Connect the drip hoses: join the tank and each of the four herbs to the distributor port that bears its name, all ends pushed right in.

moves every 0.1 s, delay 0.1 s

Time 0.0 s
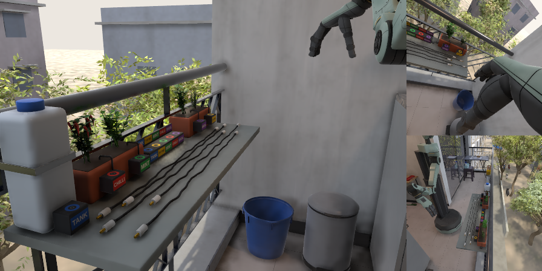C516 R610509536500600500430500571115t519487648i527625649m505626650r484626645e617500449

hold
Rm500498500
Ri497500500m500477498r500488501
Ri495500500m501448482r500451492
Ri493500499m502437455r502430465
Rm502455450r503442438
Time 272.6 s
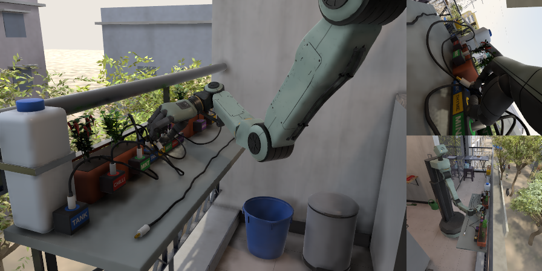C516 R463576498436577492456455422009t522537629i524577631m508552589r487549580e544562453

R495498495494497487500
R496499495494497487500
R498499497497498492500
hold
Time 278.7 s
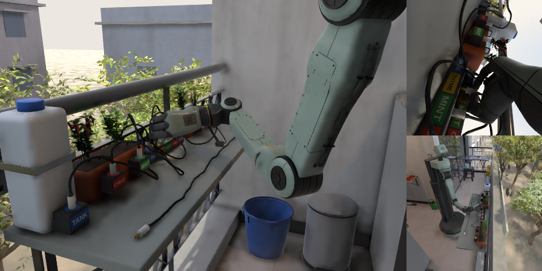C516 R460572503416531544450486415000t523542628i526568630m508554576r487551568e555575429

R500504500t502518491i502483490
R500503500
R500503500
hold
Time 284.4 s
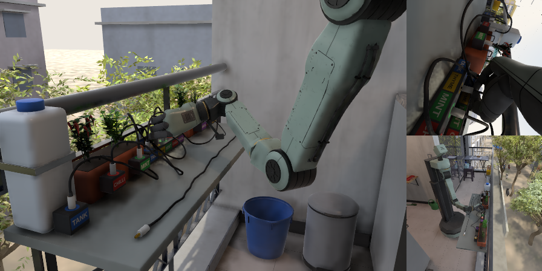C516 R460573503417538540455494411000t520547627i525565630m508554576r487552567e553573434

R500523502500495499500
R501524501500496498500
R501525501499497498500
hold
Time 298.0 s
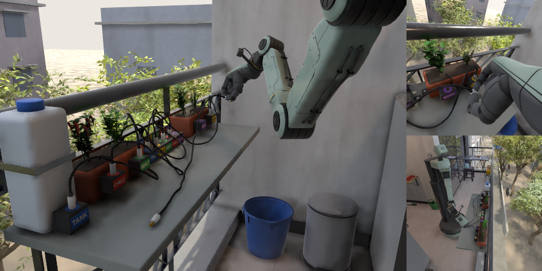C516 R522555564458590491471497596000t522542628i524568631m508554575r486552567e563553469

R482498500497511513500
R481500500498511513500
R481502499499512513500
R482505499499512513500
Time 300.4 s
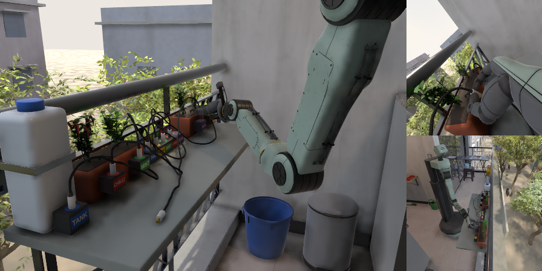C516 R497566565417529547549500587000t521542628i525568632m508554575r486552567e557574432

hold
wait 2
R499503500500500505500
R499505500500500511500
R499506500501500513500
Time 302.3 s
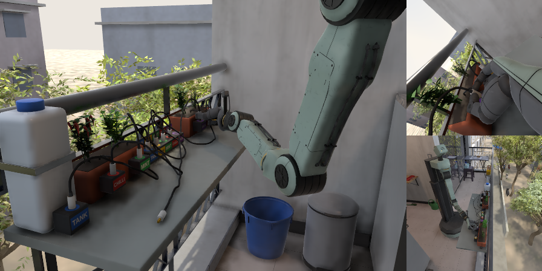C516 R496570565412513547548509587000t522542628i525568632m508554575r486552567e558575430

Rt502510496i501489494
Rt502512495i502488493
Rt502513494i502486492
R500502500500500501500t503516492i503483490
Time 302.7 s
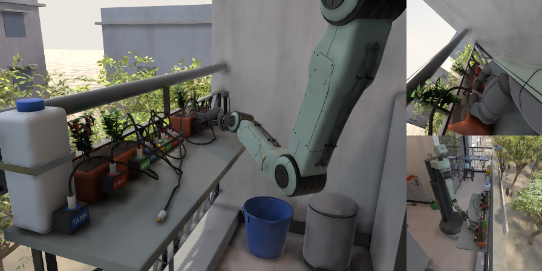C516 R496570565412513547548509587000t522542629i526568632m508554575r486552567e558575430

R501504500499501502500t503518491i503482489
R501507500498502503500t503519490i504481487
R501507500498504502500
R500505500499506501500t503519490
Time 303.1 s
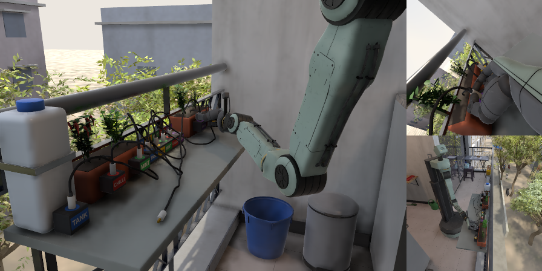C516 R497571565413510548549511586000t521543629i525568632m508554575r486552567e558575430

R500504499500508500500
R500504499500508500500
R500504499499508500500
R499504500499509500500
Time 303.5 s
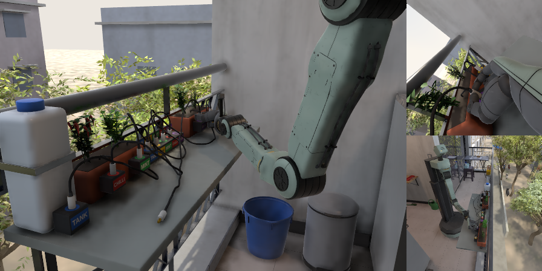C516 R497571565420510559560512579000t522543629i525568632m508554575r486552567e556576428

R499505500500509500500
R500504499500508500500
hold
hold
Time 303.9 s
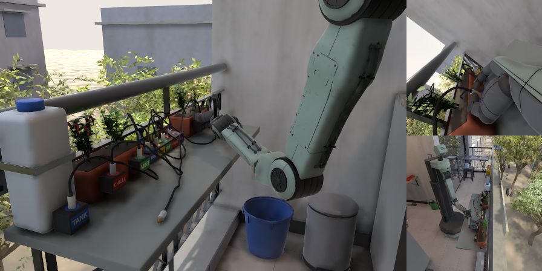C516 R497571566426510567567512573000t522543628i525568632m508554575r486552567e555576427

hold
hold
Rt503518491i503483489m500500501r500499501
R501502501t502510495i501491493m500499506r500498505
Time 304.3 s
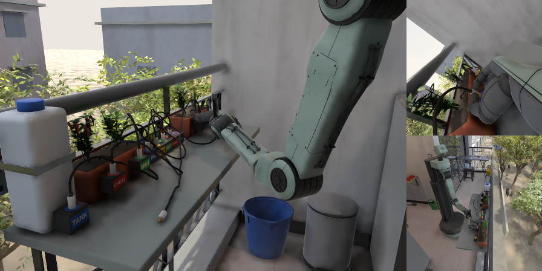C516 R497571566426510567568511573000t522543628i525568632m508554575r486552567e555576427

R500500501501500499500t501501499i500501497m500498509r500498506
R500497501503500497500t501497500i500505498m500500508r500497509
R499492501504500497500i500505499m500500504r500498508
R498488502504501497500t501504499i500496499m500500506
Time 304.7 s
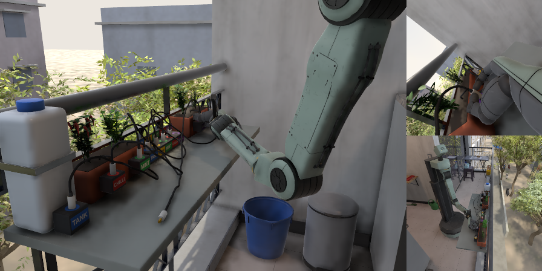C516 R497571566427511567568507573002t522541628i524571630m508553584r487549576e555576428

R498489502504501496500t502515494i502486494m500500502r500501500
R499493502504500497500t503523488i504478488m500500497r500500496
Rt504527483i505476483m500500496
Rt504523486i505478486m500500496r500500497
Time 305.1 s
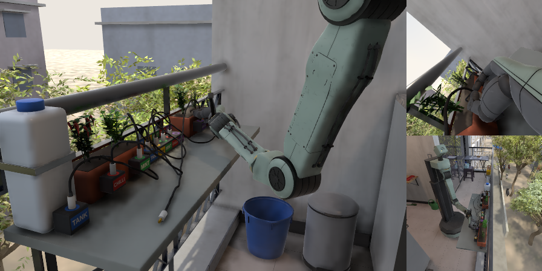C516 R496567567428510568569501573000t523547627i525566628m508552585r487549576e554575428

Rt504525483i505476483m500500496r500500497
R500498500500500499500t504524484i505477484r500500497
Rt504522486i505479486m500500496r500501497
Rt503520488i504481488m500501497r500501497
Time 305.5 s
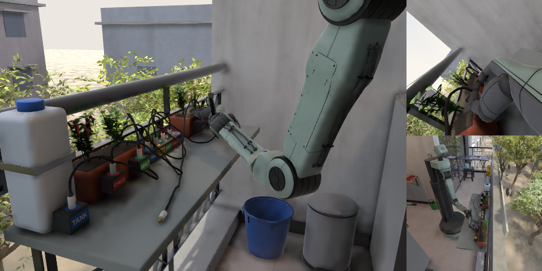C516 R496567567428510568569500573000t523547628i525566630m508552580r487548572e554575428

Rt503518490i504483490m500501499r500501498
Rt502516491i503485491m500500501r500501500
Rt502513493i503487493m500500502
Rt501510495i502490495m500500503r500500502
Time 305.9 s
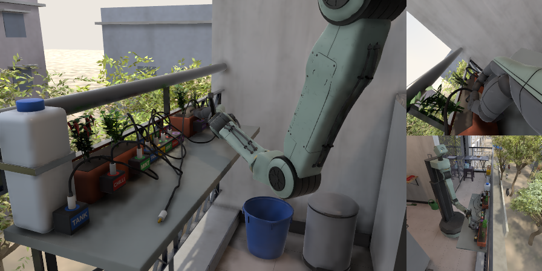C516 R496567567428510568569500573000t522547628i525566630m508553579r487550570e554575428

Rt501508496i502492496m500500503
Rt501505498i501495498m500500503r500499503
Rt500503498i500496498
Rt500501499i499499499m500500503r500499503
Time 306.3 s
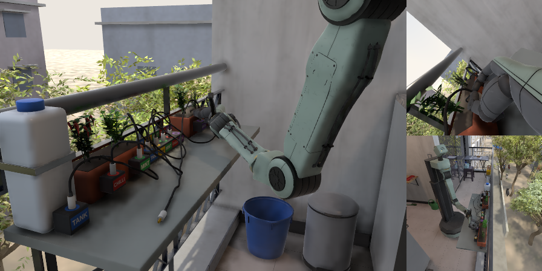C516 R496567567428510568569500573000t522547629i525566631m508553582r487549573e554575428

Rt500496500i499504500m500499504r500499504
Rt501493500i499507500m500498505r500499505
Ri499507501m500499504r500500504
Rm500500503
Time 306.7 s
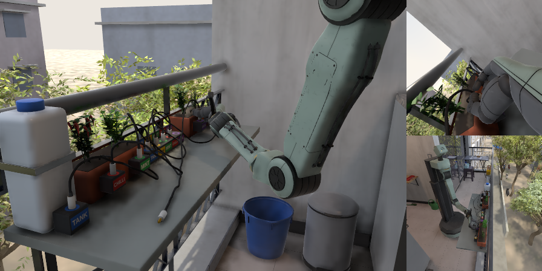C516 R496566567428510568569500573000t522542628i524571630m508551587r487548578e554575429

Ri500501500m500501502
hold
hold
R498501501
R496501502t500502501i500498500
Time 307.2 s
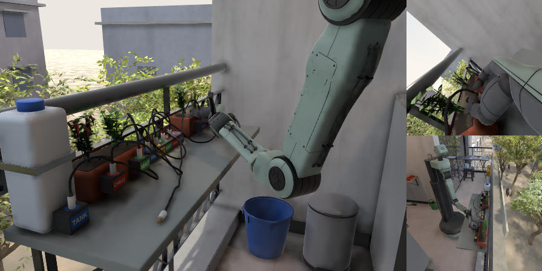C516 R496567567428510568569500573004t523539628i524573631m508552590r487548580e554575429

Rt500505501i501495500
Rt500505500
Rt500504500i501495500
Rt500503500i500495500
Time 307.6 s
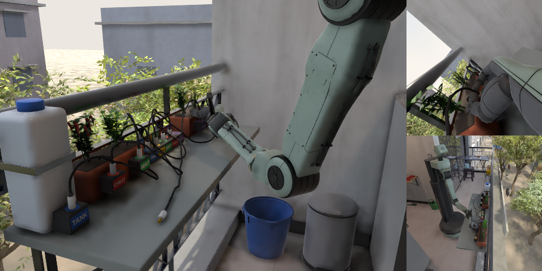C516 R495567567428510568569500573000t523544629i525569631m508552590r487548580e553575429

Rt500498500i500495500
Rt500500499i500499499
Rt501512493i502489493m500500498r500500498
Rt503523487i504481486m500499496r500500496
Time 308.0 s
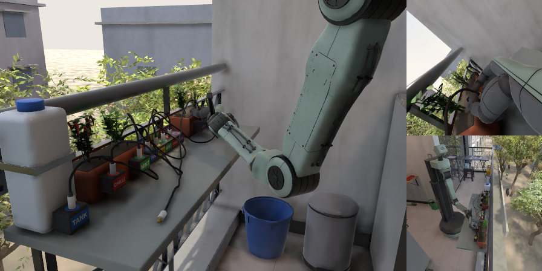C516 R495567567428510568569500573000t523543629i525565631m508552590r487548580e553575429

Rt504529482i506475481
Rm500500496r500500496
R502501498t503523486i505479486m500500496r500500497
Rt502519489i504482489m500500496r500500497
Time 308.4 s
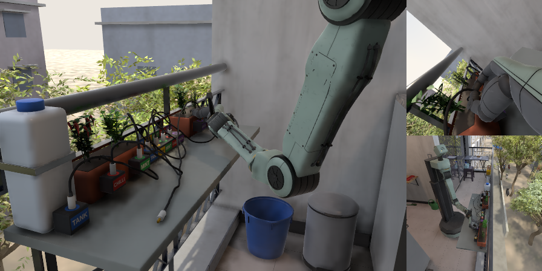C516 R495567567428510568569500573000t524547628i525564629m508551584r487549574e553575429

R502501498t502518490i504483490m500500496r500501497
Rt502521487i504481487m500500496r500501497
Rt503524485i505478485m500500496r500501497
Rt504526482i506476482m500501497r500501497
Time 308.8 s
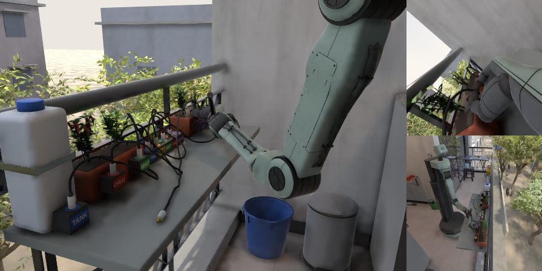C516 R496567567428510568569500573000t524547628i525564629m509551579r487550571e554575428

Rt504529480i506473480
Rm500502499r500501498
Ri506474480m500502499r500502499
R501503501
R501505502
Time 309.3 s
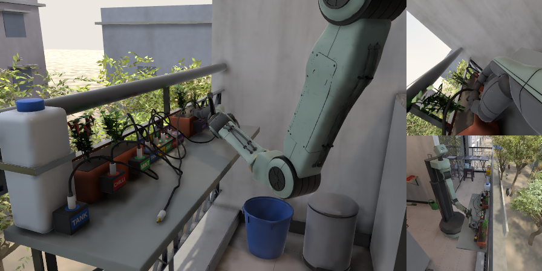C516 R496567567428510568569500573000t524547628i525564629m508554576r487552567e554575428

R501507501
R500510501
R500514501
R501517500499499500500
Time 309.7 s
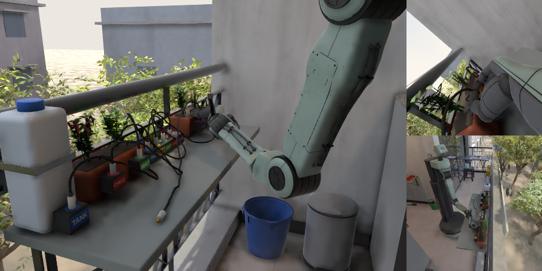C516 R496568567427510568568500573000t524547628i525564629m508554576r487552567e554575429

R501518500499496500500
R502517501499494500500
R502519501498493499500
R502521500498493499500
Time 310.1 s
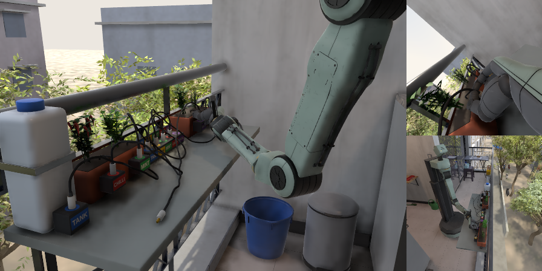C516 R495569567423509563563499577000t524547627i526564629m508554576r487552567e555575429

R503521500499494500500
R504521499499495500500
R504521499498495500500
R504522500498496500500
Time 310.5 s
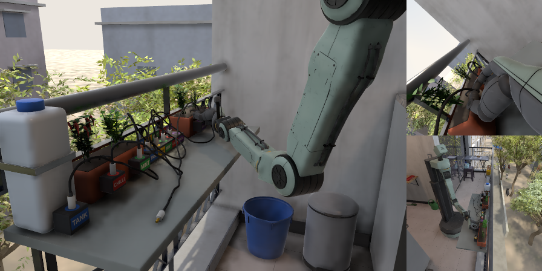C516 R494570567417509556556499583000t524547627i526564629m508554576r487552567e556575430

R504524500498496499500
R504525500498495499500
R504525500498496500500
R503525499498497500500
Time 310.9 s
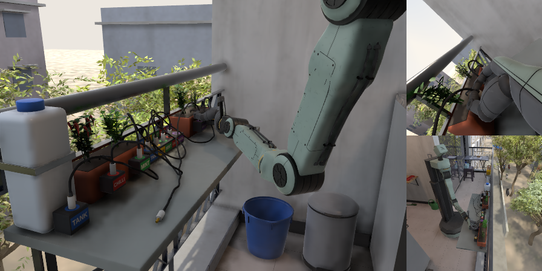C516 R494570567414510550550498587000t524547627i526563629m508554576r487552567e557575431

hold
hold
hold
R501515499t503526483i505477484
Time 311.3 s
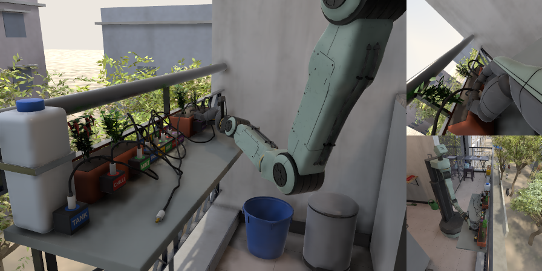C516 R495570567413510549549498587000t524547627i526563629m508554576r487552567e557575432

R500506499t502523486i504479486
R500500499t502521487i504481488
R501495499t502520488i504482489
R501495500t501520489i503483489
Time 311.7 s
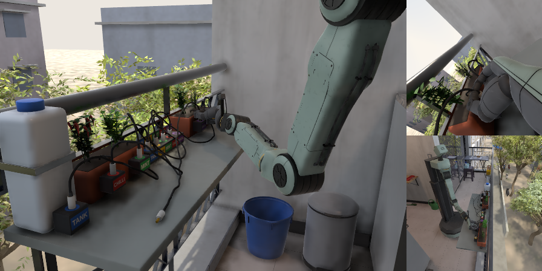C516 R495569567413512549549500587000t524546628i525563629m508554576r487552567e557575431

R500497500t501519489i503484490
Rt500513493i502490494m500499503r500498503
R500498500501500501500t499501498i499502499m500498508r500497508
Rt498492500i498511501m499500509r500499508
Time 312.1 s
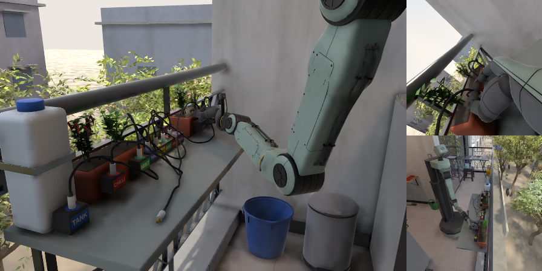C516 R495568567413511548549500587000t524546628i526564629m509553578r487551569e557575431

Rt499491501i498512501m499500507r500498508
Rt500491501i499510501m500500503r500499505
Rt500497501i500503501m500500504
hold
